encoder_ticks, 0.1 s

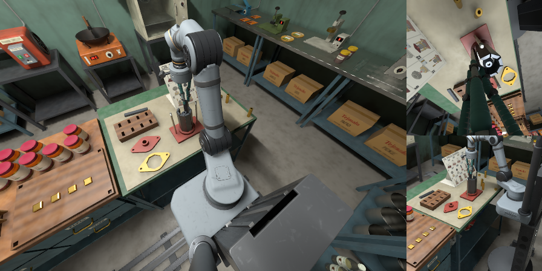R joints 24 -15 16 95 -23 82 43, 544 -113 223, 1 1 -100, -97 -26 -1, 20. Torso joints 725. Base. Camera -1 130 746, 46 -31 -83, -56 -83 0
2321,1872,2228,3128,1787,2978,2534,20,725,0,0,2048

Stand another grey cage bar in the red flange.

2316,1871,2226,3132,1789,2976,2542,9,725,0,0,2048
